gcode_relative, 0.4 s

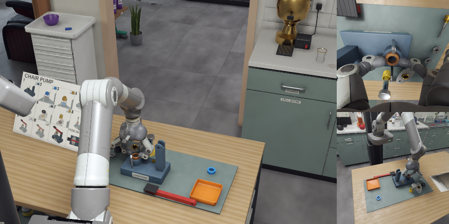R 678 2 88, 0 0 -100, 24 97 0, 28, tips 0 -28 158, 30 124 158, 0 23 160, -30 120 161. Camera -760 -340 1285, 83 11 -55, 13 -99 -1

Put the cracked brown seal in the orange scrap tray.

G91 G1 X0.2 Y0.5 Z18.5 A0.0 B0.0 C0.0 S13.0
M100 (thumb) 0.0 1.8 -1.2
M100 (index) 0.0 -9.8 7.5
M100 (middle) 0.0 -2.8 -0.9
M100 (ring) 0.0 -9.3 8.1
